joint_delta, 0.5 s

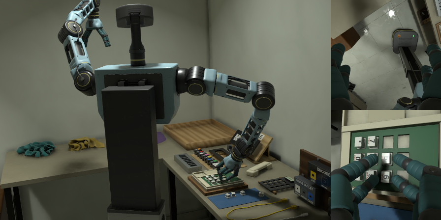R joints 32 78 -92 98 144 -10 17, 333 -311 62, 33 48 -81, 52 -81 -26, 20, tips 19 -18 131, 19 18 131, -19 17 130, -19 -19 131. L joints 153 30 -142 50 136 -115 96, 470 347 710, 0 0 -100, 0 -100 0, 112, tips 19 66 131, 19 -66 131, -19 -66 131, -19 66 131. Torso joints 884. Base. Camera -1552 -482 836, 95 22 -22, 22 -97 -6

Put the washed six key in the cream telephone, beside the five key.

R571525461509401416533501t500500500i500500500m500504501r500500500 B500500500
